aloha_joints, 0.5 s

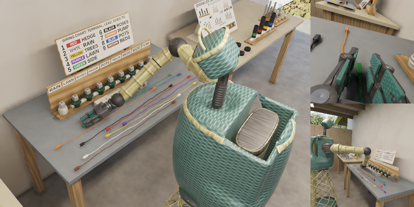R joints 92 33 51 97 72 -21 12, 797 44 33, 34 89 -31, 94 -35 0, 28. Torso joints 681. Base. Camera -266 944 1355, 41 -64 -65, -82 -58 5
[1.607, 0.582, 0.887, 1.688, 1.254, -0.358, 0.217, 0.25, 0.681, 0.000, 0.000, 0.000]

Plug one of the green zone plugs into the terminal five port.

[1.605, 0.582, 0.887, 1.688, 1.254, -0.359, 0.216, 0.00, 0.681, 0.000, 0.000, 0.000]
